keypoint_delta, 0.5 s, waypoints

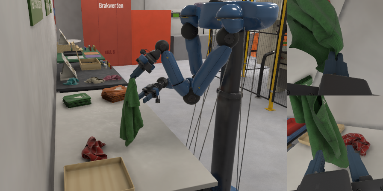R -16 530 1541, -61 26 -74, -77 0 64, 46. L -58 359 1426, -70 71 -9, -63 -67 -38, 3. Base. Camera 800, 0 31 95, 100 0 0

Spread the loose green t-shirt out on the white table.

R492507475497494500498494501 L500500500503503501497497498 B500500500
